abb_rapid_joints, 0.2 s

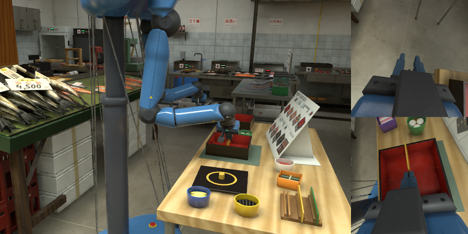R joints 12 -16 114 43 -84 -71, 411 -134 900, 36 61 -71, 86 -50 0, 3. L joints 30 0 98 -25 -60 35, 472 534 900, 36 62 -69, 87 -50 0, 27. Torso joints 741. Base. Camera -138 -1411 1345, 21 94 -25, 98 -21 2
T_ROB_R: MoveAbsJ [12.3,-15.8,114.5,42.7,-83.8,-71.1], vmax, fine, tool0;
T_ROB_R: g_MoveTo 2.6;
T_ROB_L: MoveAbsJ [30.0,0.5,98.5,-24.7,-59.5,35.2], vmax, fine, tool0;
T_ROB_L: g_MoveTo 26.5;
Set_torso [741.2];
Set_base [0.0,0.0,0.0];

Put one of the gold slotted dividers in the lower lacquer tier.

T_ROB_R: MoveAbsJ [12.4,-15.6,113.4,42.9,-83.3,-71.8], vmax, fine, tool0;
T_ROB_R: g_MoveTo 0.0;
Set_base [0.1,0.1,0.0];
